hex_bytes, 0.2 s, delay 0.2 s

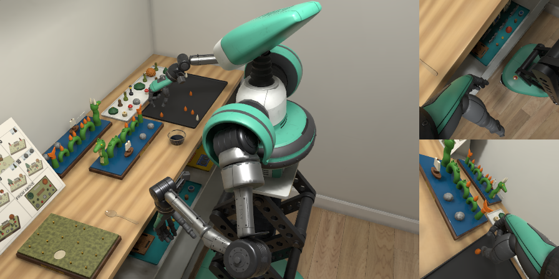R -213 963 1465, -6 100 -2, -99 -6 -16, 14, tips 15 26 124, 15 67 125, 6 43 74, -10 40 66, -21 39 60. L -78 1062 846, 54 79 -31, 60 -61 -51, 96, tips 15 12 123, 21 -106 124, 4 -106 125, -13 -107 122, -28 -104 102. Base. Camera 1035, 1 62 79, 100 -1 0

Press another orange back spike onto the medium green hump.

7F77ED83D800800800DAD800800800800800800800800800800800800800800800800800800800800800000800800800800800800800800800800800800800800800800800800
